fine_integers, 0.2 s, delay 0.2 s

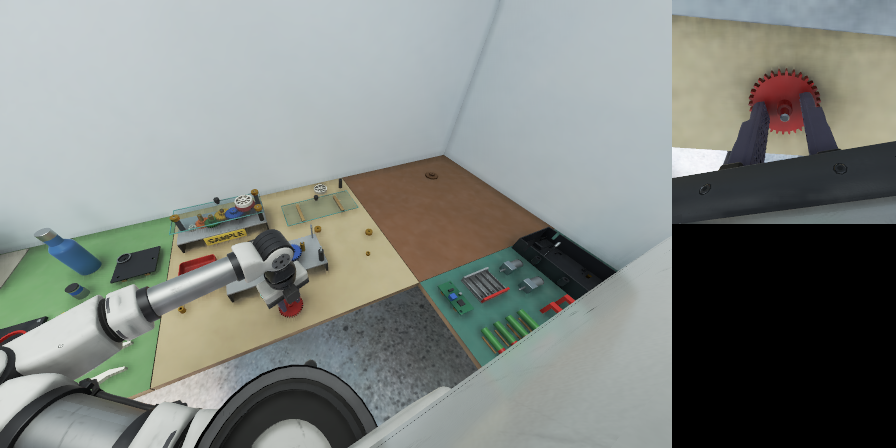R 546 -44 21, 0 0 -100, 24 -97 0, 30. Base. Camera 243 -35 594, 64 -31 -71, -43 -90 0
54617,-4355,2116,-31173,-3830,26,3040,0,0,0

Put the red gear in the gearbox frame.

54585,-4395,2000,-31176,-3834,29,40,2,-1,1
